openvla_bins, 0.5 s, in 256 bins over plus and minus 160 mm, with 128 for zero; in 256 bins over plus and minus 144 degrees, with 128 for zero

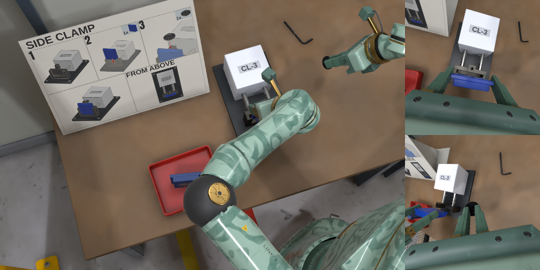R 321 -182 1211, -54 8 84, 69 -53 50, 12. L 165 -78 1207, -14 -15 98, 95 -30 10, 79. Base. Camera 1273, 0 -31 -95

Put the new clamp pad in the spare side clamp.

128 128 128 128 128 128 0 127 127 131 128 128 128 161 128 128 128
